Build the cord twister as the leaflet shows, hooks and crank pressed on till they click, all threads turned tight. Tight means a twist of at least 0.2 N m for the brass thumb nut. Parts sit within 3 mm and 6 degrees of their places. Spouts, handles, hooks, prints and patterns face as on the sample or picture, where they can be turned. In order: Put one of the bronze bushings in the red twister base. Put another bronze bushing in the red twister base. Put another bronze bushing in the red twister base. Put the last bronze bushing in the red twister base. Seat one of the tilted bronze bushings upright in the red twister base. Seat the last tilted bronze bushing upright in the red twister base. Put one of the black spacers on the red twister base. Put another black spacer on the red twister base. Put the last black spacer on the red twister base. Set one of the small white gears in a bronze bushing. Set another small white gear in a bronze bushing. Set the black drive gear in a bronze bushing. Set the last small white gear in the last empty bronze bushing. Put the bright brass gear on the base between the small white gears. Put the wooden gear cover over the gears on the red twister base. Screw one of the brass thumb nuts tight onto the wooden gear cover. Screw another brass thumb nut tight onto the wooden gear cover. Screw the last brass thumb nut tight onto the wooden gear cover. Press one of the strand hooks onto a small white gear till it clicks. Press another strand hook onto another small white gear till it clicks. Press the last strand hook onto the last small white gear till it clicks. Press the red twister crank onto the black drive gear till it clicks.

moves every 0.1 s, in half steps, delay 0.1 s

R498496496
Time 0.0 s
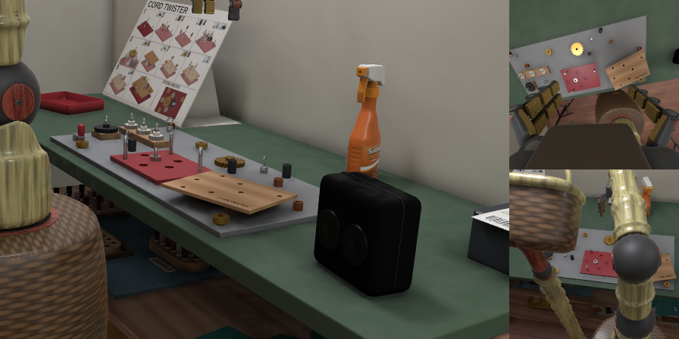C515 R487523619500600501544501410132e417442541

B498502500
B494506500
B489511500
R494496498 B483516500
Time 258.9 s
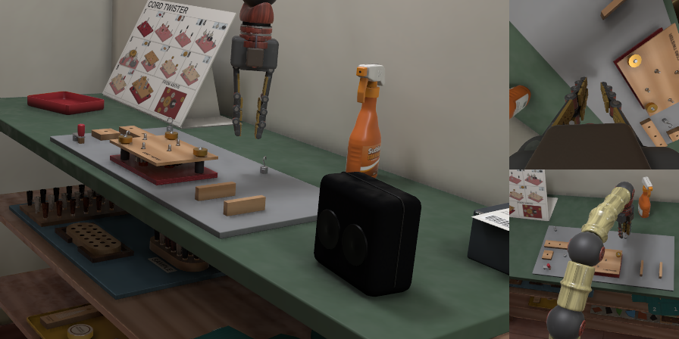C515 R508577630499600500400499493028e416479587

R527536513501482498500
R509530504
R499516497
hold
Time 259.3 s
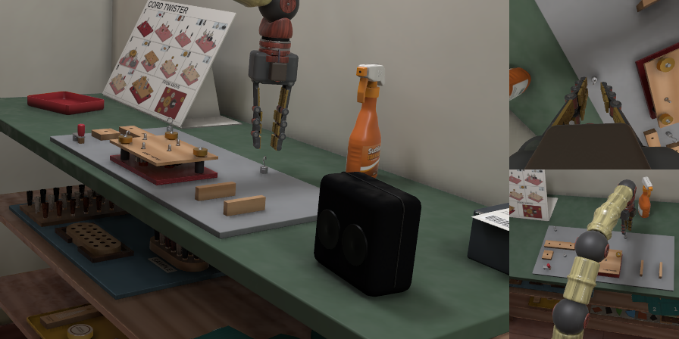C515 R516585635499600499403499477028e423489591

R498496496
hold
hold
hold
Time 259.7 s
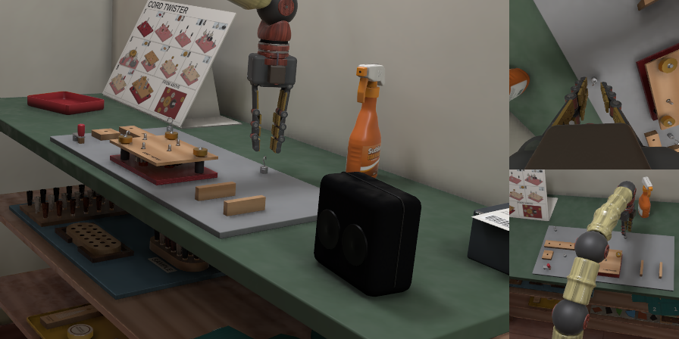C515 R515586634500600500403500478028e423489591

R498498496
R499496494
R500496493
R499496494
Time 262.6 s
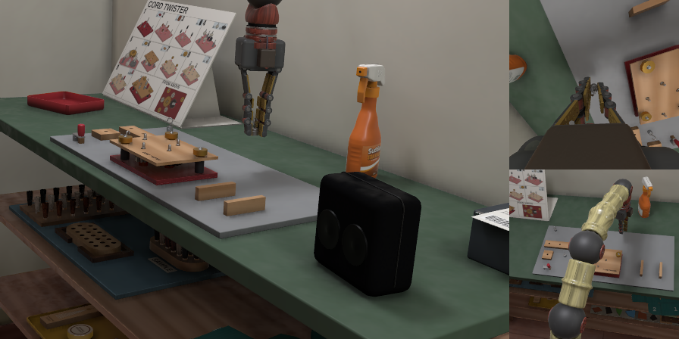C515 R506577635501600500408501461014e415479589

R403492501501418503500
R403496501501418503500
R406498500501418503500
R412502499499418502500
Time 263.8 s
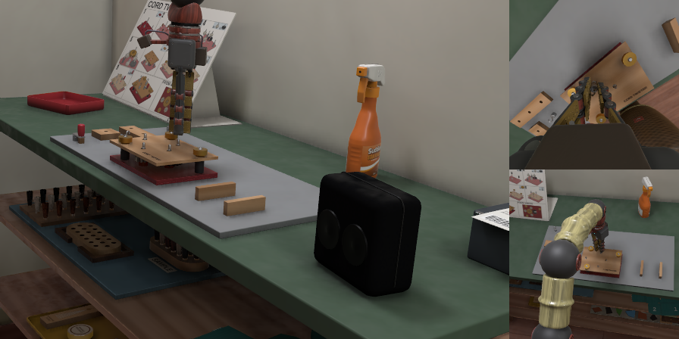C515 R470580636499600500497500400014e392463585

hold
R499500497
R501504496500504500500
R501506496
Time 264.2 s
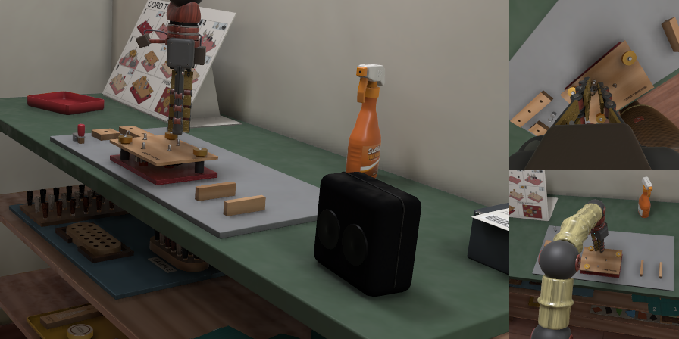C515 R469580636499600500497500400014e391463585

R501506496501504498500
R498506496
R498506496
R497506498
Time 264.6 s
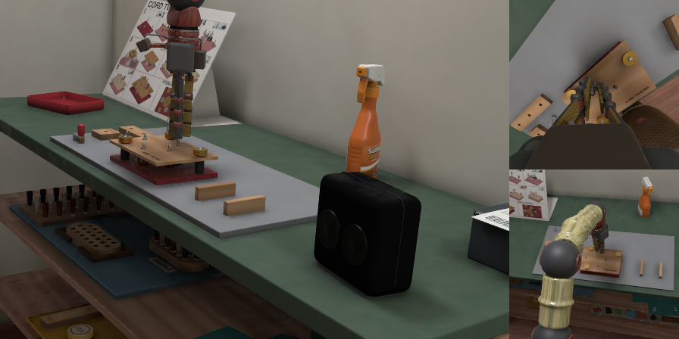C515 R470582636500600500494500400014e392463585

R499508497
R499508497
R499508497
R498504496
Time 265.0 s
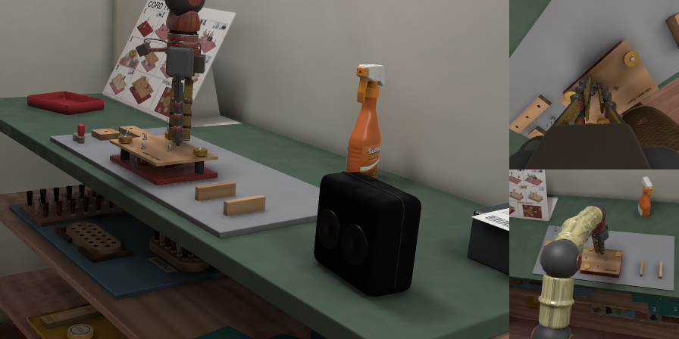C515 R470585636500600500494500400014e393464585

R498500496
hold
hold
R498506496
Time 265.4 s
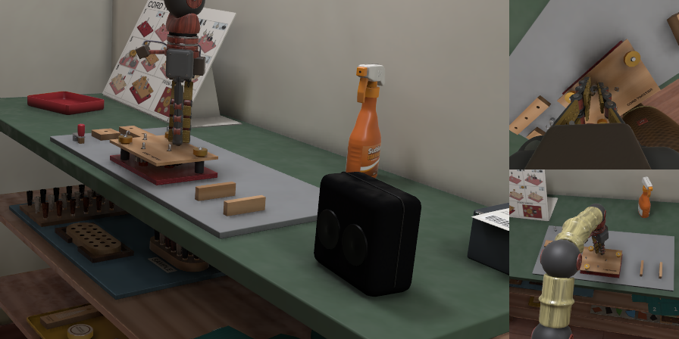C515 R470585636500600500494500400014e393464585

R496514495
R493522493
R490528493
R490538493
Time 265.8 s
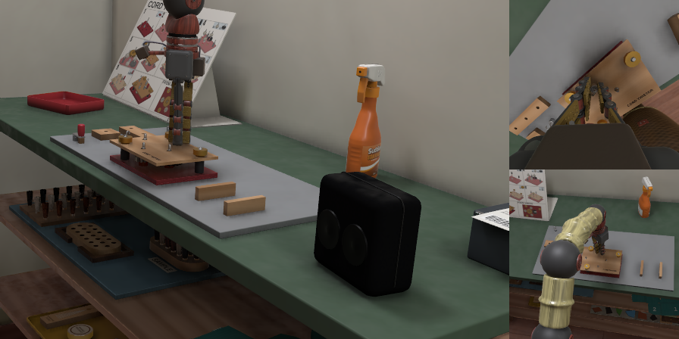C515 R470586636501600501494501400014e393464586

R489544491
R489546491
R489544491
R493532493497498505500
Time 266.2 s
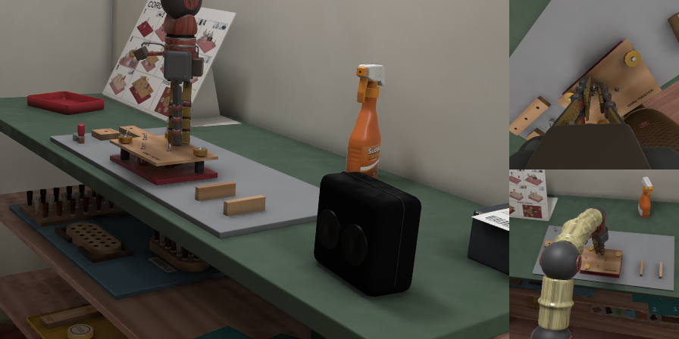C515 R469586636502600501494502400013e393465586

R494520494
R495508497
R497500498
R498498496
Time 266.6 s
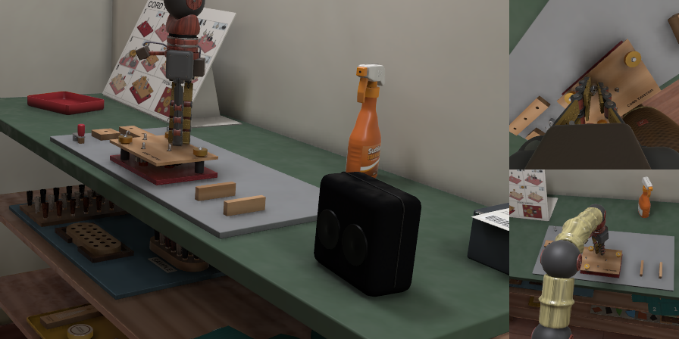C515 R470586636500600500494500400013e394465586

hold
hold
R497494498
R498490499
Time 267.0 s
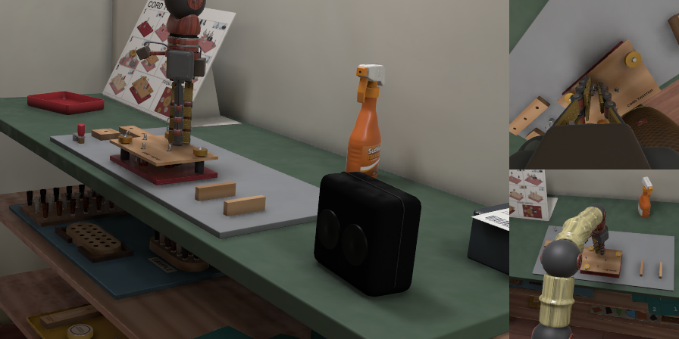C515 R470586636500600500494500400013e393465586

hold
hold
R499492497500500500514
hold
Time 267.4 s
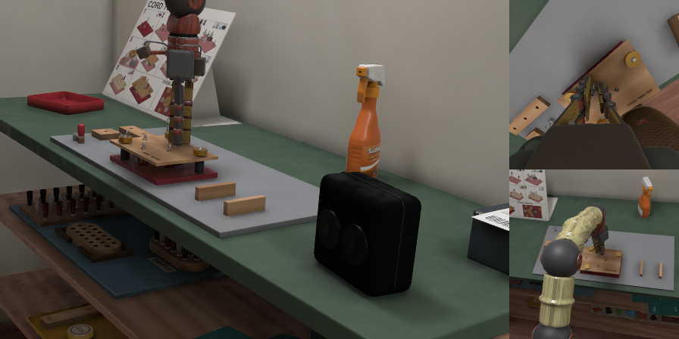C515 R470586636500600499494499400013e393465586

hold
hold
hold
hold
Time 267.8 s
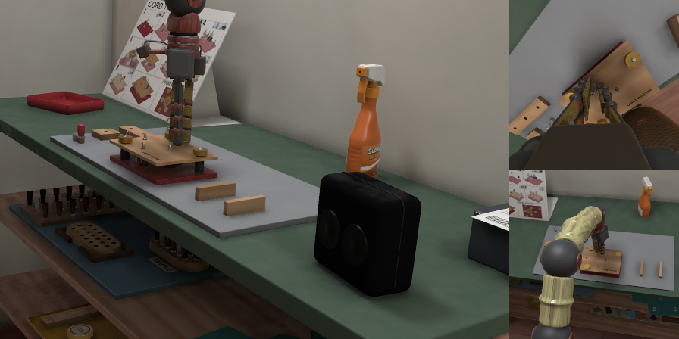C515 R470585636500600499494499400019e393465586

hold
hold
R499494497
R499474497
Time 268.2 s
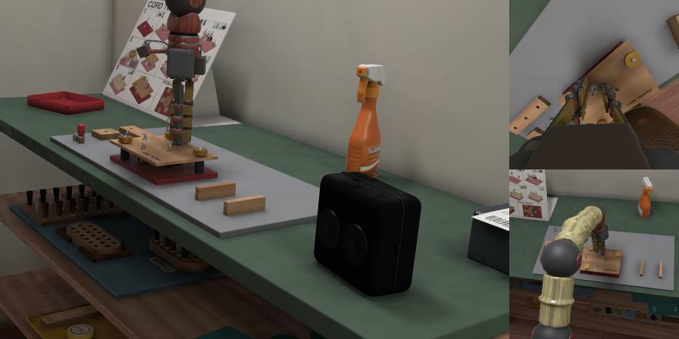C515 R470585636500600499494499400027e393465586

R497452498
R493436503
R484434513
R464454541
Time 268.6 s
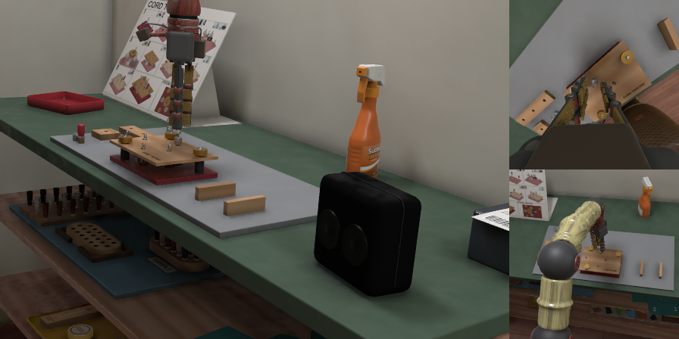C515 R469575637500600500494500400027e390462584

R443478565
R431494579
R430498581
R431498579
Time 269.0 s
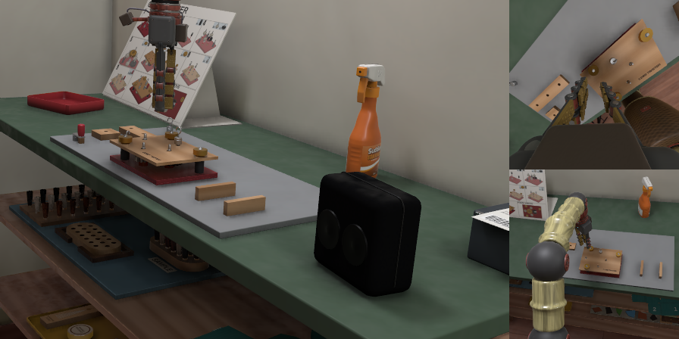C515 R457571652500600499494499400027e384460588

R430498576
R435510570
R443526561
R460546543
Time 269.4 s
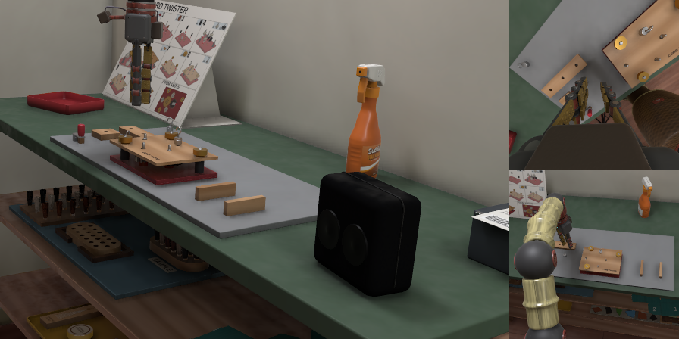C515 R442573669500600499494499400027e380461595

R475556527
R488552511
R496536499
R496518495503500499500
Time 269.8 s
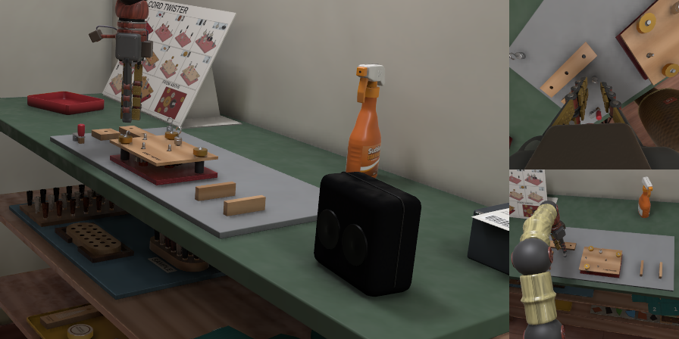C515 R438584675500600499494499400027e380465601

R498502496
hold
hold
R502512497
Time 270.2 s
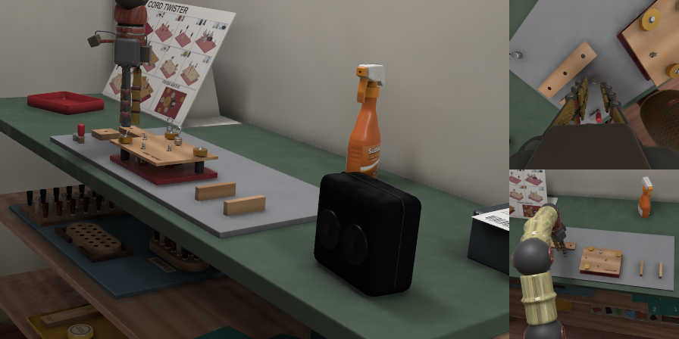C515 R437586674500600500494500400027e381466602

R501528496
R501540496
R498538496
R498532496
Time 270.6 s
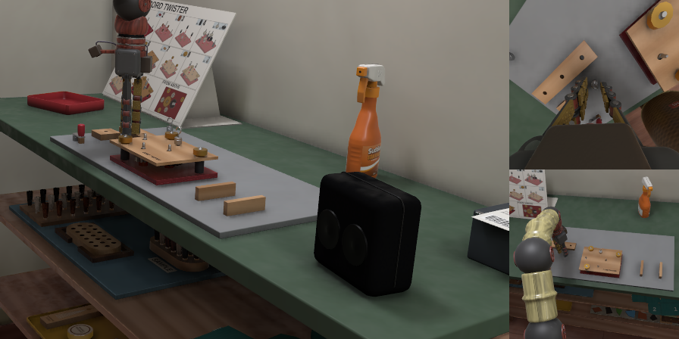C515 R438593674500600500494500400027e382468604

R498524496500500500473
R498512496
R499504497
hold
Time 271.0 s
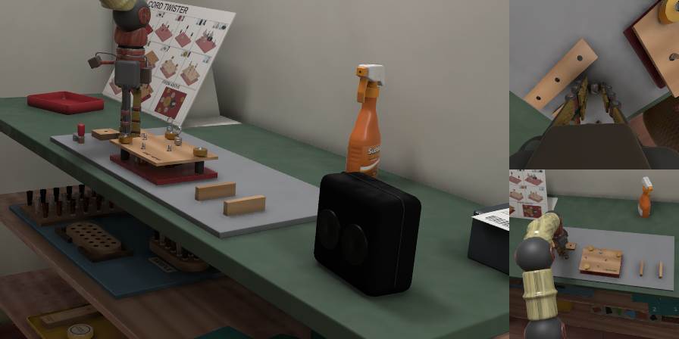C515 R438598674500600499494499400027e384470605

hold
hold
hold
hold
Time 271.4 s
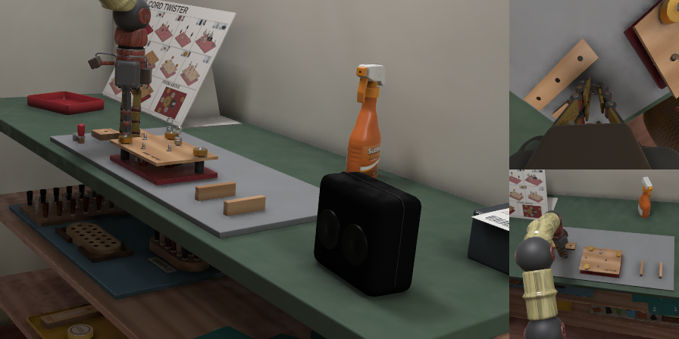C515 R438598675500600499494499400014e384471606

hold
R498478496
R499458497
R502432494
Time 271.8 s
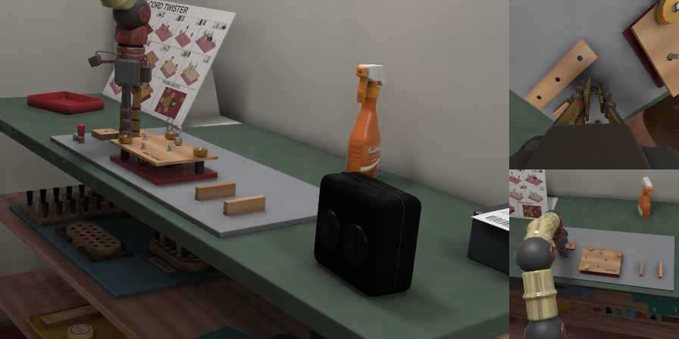C515 R438595674500600500494500400013e383470605

R504420486500498500500
R513420470500480500500
R518436454500458500500
R526458443502434501500
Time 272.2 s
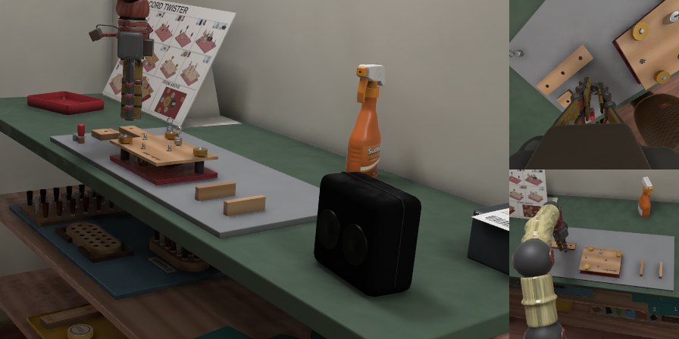C515 R440580670500600500505500400013e380464599

R529476435499416502500
R529490431499410502500
R529494431500408500500
R528500429498408499500
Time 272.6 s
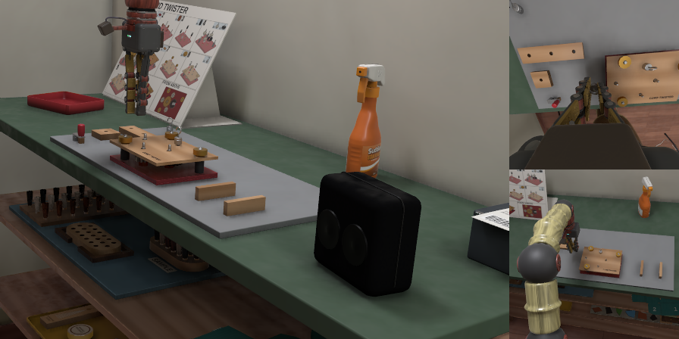C515 R446576656499600501562501421013e380460591

R526500436498414499500
R516512453498442499500
R508522477500472500500
R501518491500490500500
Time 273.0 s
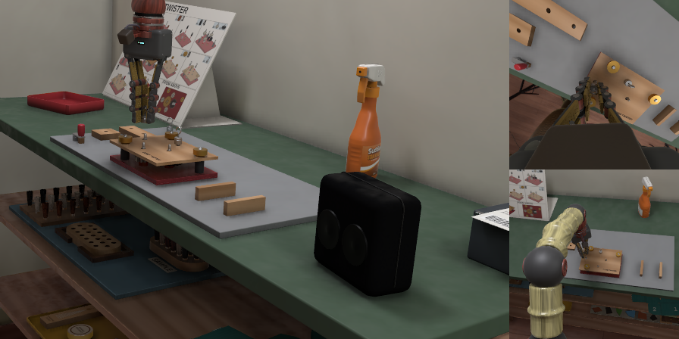C515 R451578645500600500593500463013e381458585

R499504497
hold
hold
R498496496500500500500
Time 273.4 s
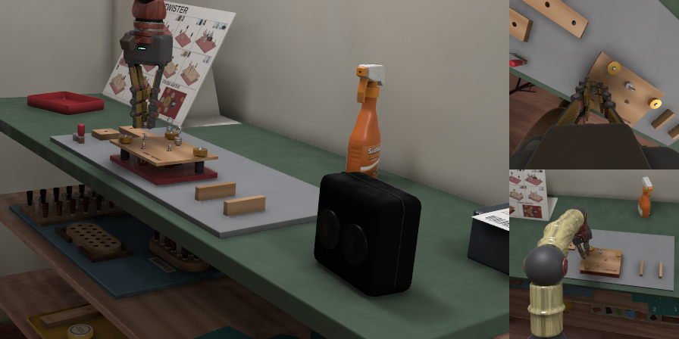C515 R451580645500600500594500465013e381459585

hold
R499500497500498500500
R499504494500494500500
R499506494500494500500
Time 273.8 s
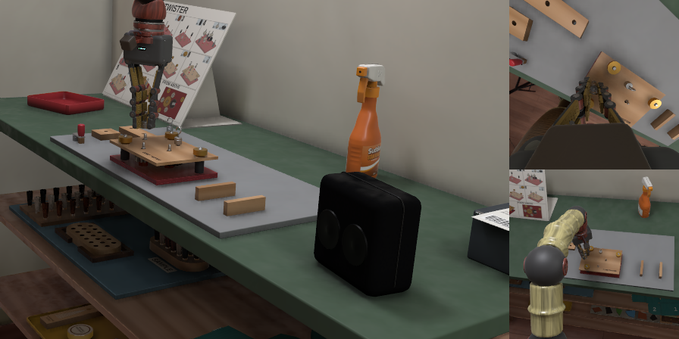C515 R451581645500600500594500466013e382459586

R499506494500496500500
R498506496
R498508496
R499508497
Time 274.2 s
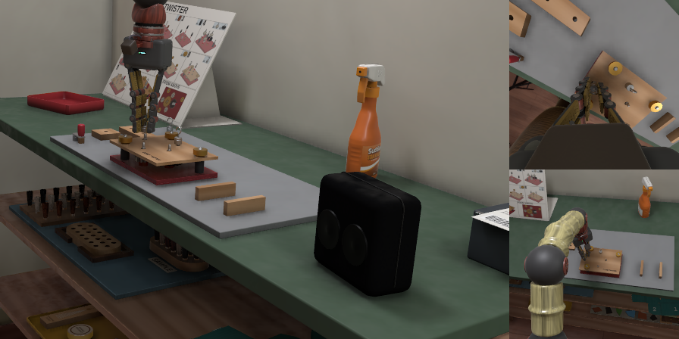C515 R451583644500600500595500468013e382460586

R499508497
R499506497
R498506496
R498504496
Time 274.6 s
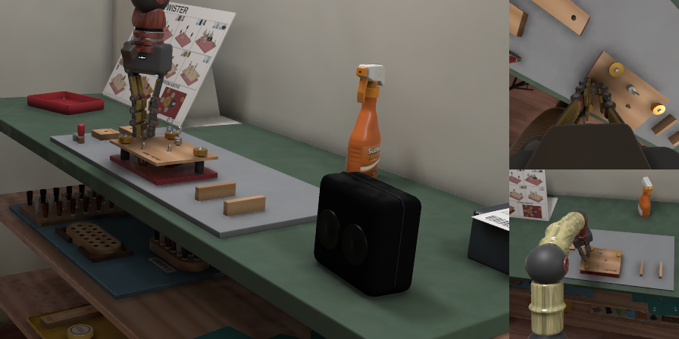C515 R451585644500600500595500468013e383460587

hold
hold
R498508496
R496514495
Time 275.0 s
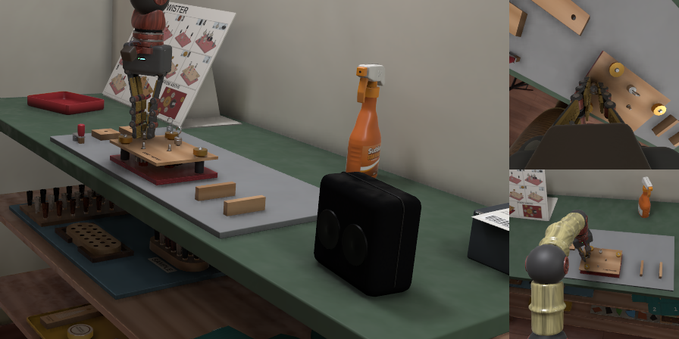C515 R451586644500600500595500468013e383461587

R493522493
R491530492
R489538491
R491546489
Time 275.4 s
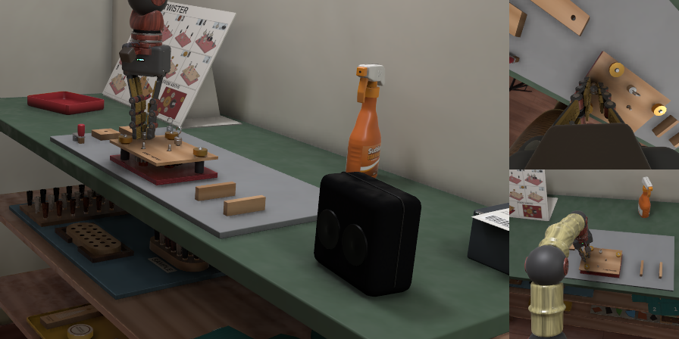C515 R451586644502600501595499468013e383461587

R491548489
R491546489
R491534492
R494522494
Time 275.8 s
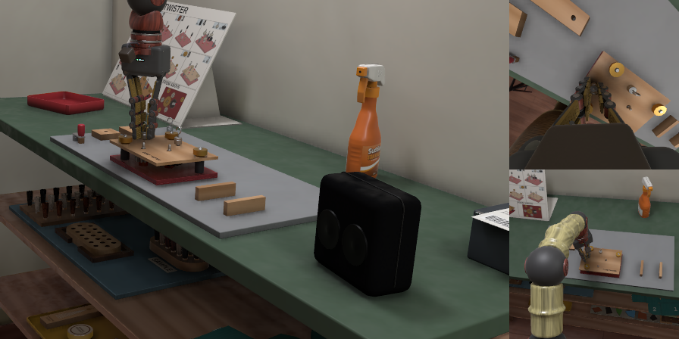C515 R451586644502600501595499468013e384461587

R496512495
R496504495
R496502495
hold
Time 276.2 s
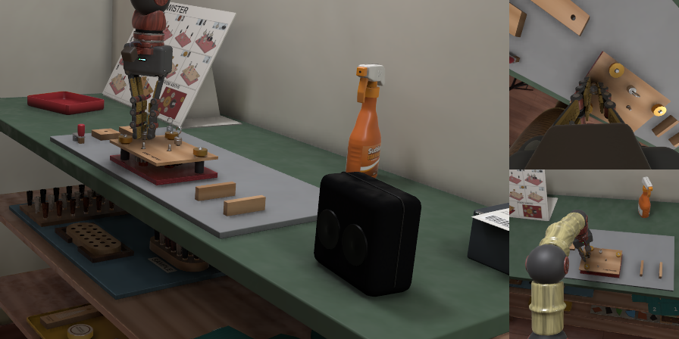C515 R451586644500600500595500468013e384461587

hold
R498496496
R499492497
R501490498
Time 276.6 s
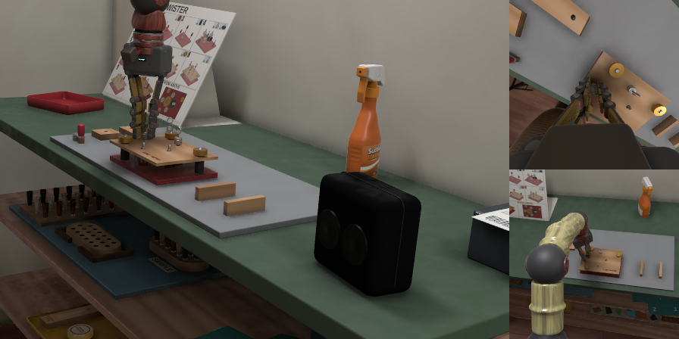C515 R451586644500600500595500468013e383461587

R499492497
hold
hold
R498496496
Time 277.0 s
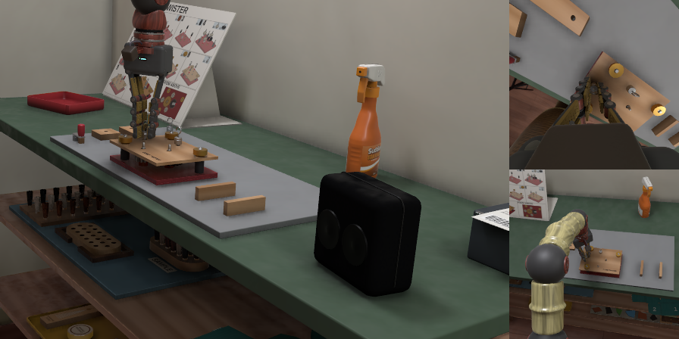C515 R451585644500600500595500468013e383461587

hold
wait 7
R499496497500500500514
hold
hold
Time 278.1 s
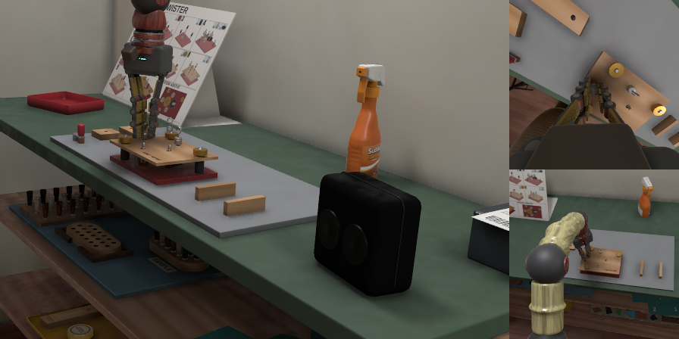C515 R451585644500600500595500468013e383461587

hold
hold
R498498496
hold
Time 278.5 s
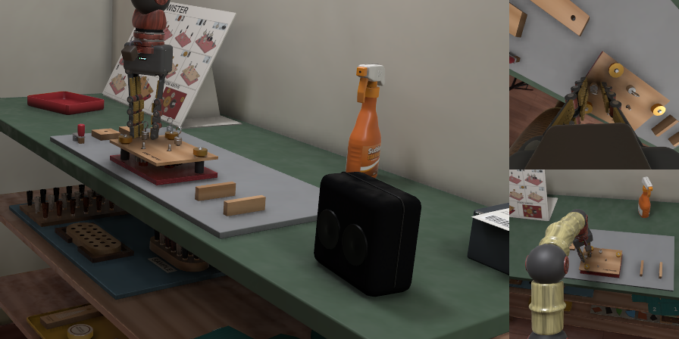C515 R451585644500600500595500468027e383461587

hold
R499484497
R499462497
R500444500
R499434502
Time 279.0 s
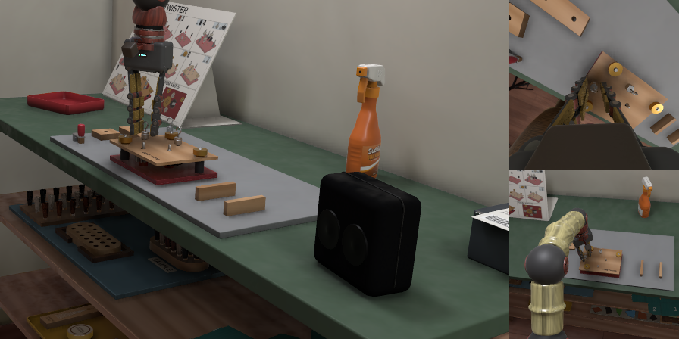C515 R451582644500600500595500468027e382460586

R502442523
R505460558500504500500
R509480585500506500500
R510494598500506500500
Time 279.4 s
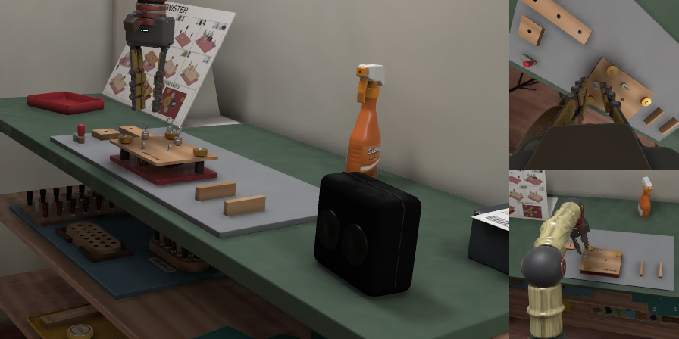C515 R452571650500600500595500467027e381458587

R508496596500506500500
R506496593501506498500
R506494593503506499500
R506496593503506499500
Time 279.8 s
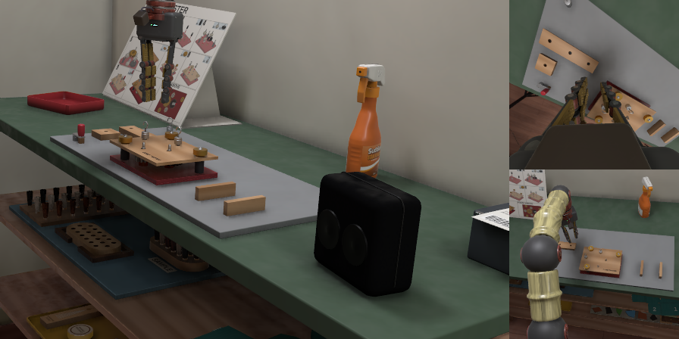C515 R454570672500600499593500463027e386465600

R508498596503506499500
R508500596503506499500
R508500596503506499500
R508500594501506498500
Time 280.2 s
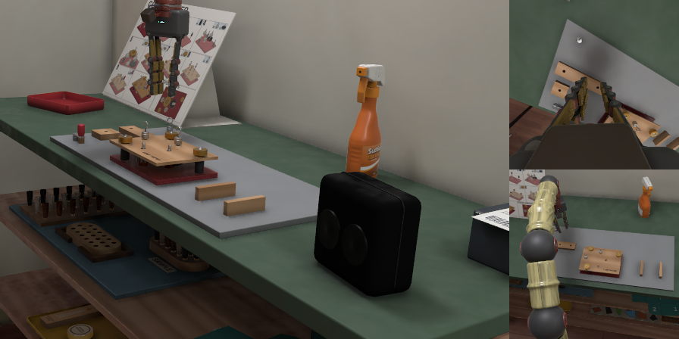C515 R456570694500600499591500459027e392476614

R506510585501506498500
R505526573503506499500
R504542553503504499500
R502552533
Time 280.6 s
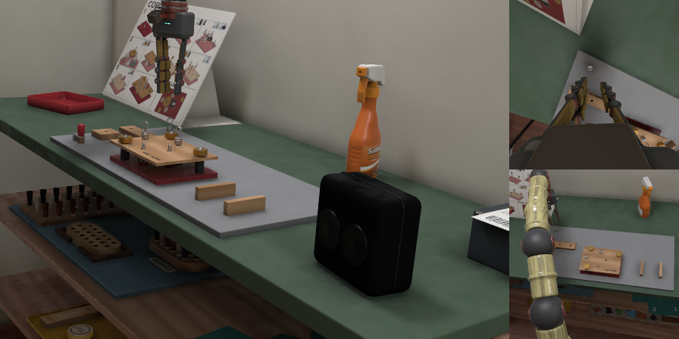C515 R457573714500600499589500455027e396492628

R498552513
R499540502
R499524494
hold
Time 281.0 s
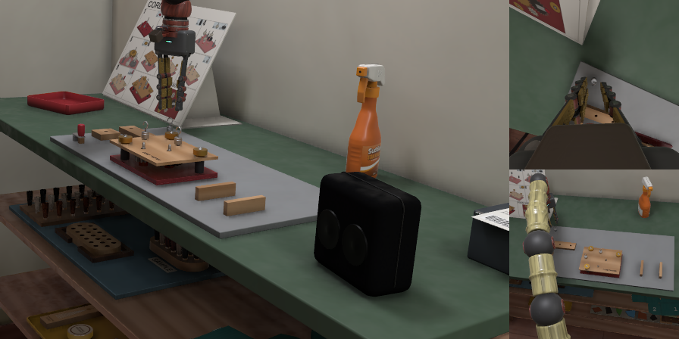C515 R458584719500600499589500454027e398500633

hold
hold
hold
R496512495
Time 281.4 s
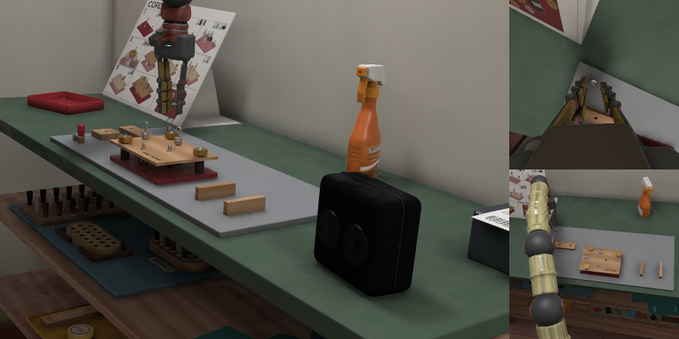C515 R458586719500600500589500454027e398500633

R493528493
R494538494
R496538495
R499532494
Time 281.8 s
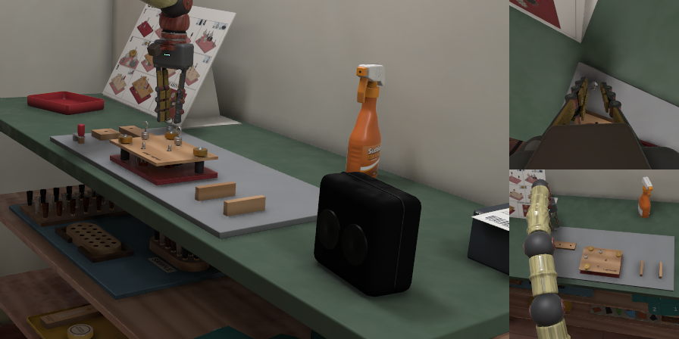C515 R457593719500600500589500454027e398501633

R499522494500500500473
R498510496
R498504496
hold
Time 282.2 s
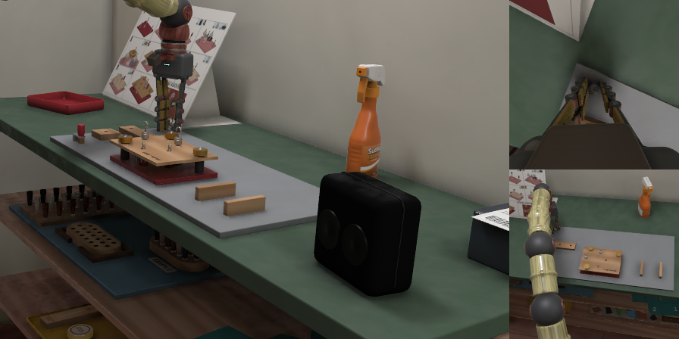C515 R457597718500600500589500454027e399504634

hold
hold
hold
hold
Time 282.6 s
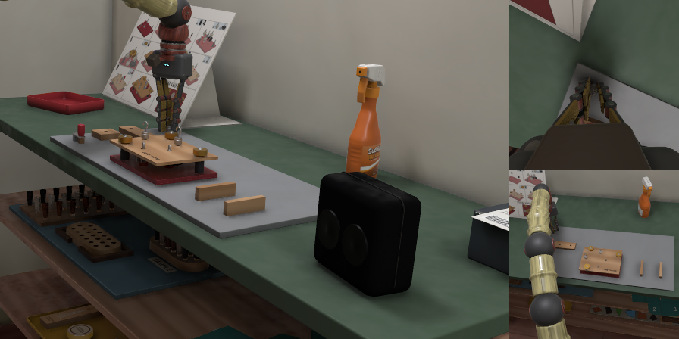C515 R457598719500600499589500454015e399504634

hold
hold
hold
R498482496
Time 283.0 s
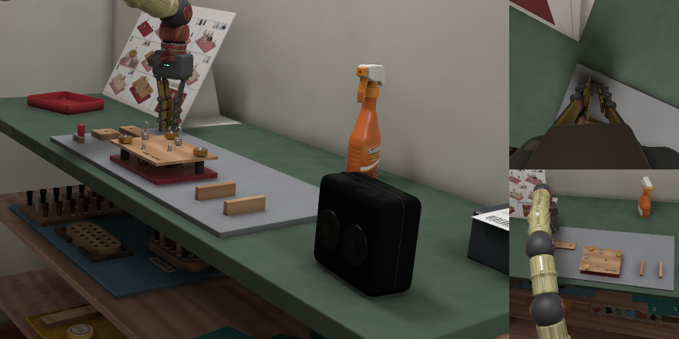C515 R457598718500600500589500454014e399504634

R498462496
R498434496
R497418493
R499410487
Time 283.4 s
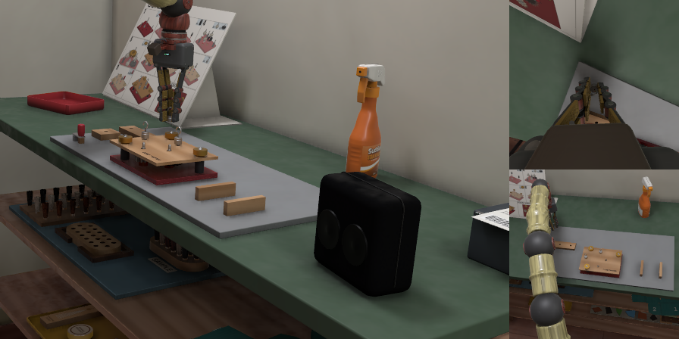C515 R457589718500600500589500454014e398501633

R498412477500502500500
R498424453500506500500
R495442427500512500500
R494464407500516500500
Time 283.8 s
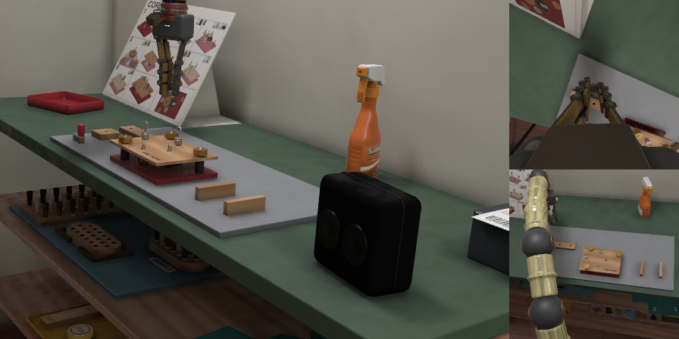C515 R457572712500600500587500451014e396491628

R494482397499520502500
R495494396499520502500
R495498396499520502500
R495498396497520501500
